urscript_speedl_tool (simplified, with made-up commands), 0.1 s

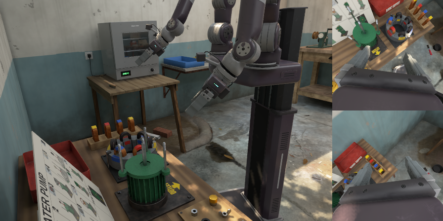R -127 164 1162, -75 65 10, 14 1 99, 94. L 76 250 710, -64 75 16, 26 2 96, 94. Base. Camera 532, -2 35 94, 100 5 0

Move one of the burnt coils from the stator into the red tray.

right: speedl(in_tool([0.000, 0.000, 0.000, 0.00, 0.00, 0.00]), a=5)
right: rq_move(0)
left: speedl(in_tool([0.000, 0.000, 0.000, 0.00, 0.00, 0.00]), a=5)
left: rq_move(0)
set_base([0.060, -0.098, 0.46])
